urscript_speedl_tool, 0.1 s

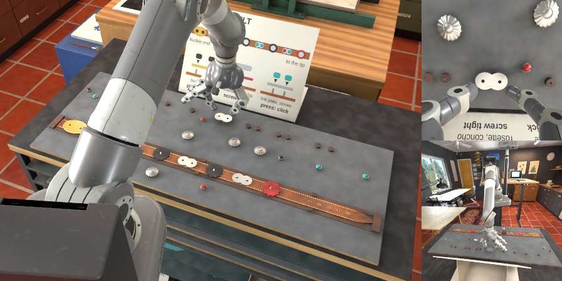R 47 892 991, 0 100 0, -93 0 38, 40, tips 0 -33 176, 30 125 157, 0 30 178, -30 125 157. Base. Camera 958, 0 73 69, 100 -1 0

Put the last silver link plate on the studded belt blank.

speedl(in_tool([-0.001, 0.006, 0.050, 0.00, 0.01, -0.04]), a=5)
rq_move(187)
set_thumb([0.000, 0.000, 0.000])
set_index([0.000, 0.000, 0.000])
set_middle([0.000, 0.000, 0.000])
set_ring([0.000, 0.000, 0.000])
set_base([0.000, 0.000, 0.00])
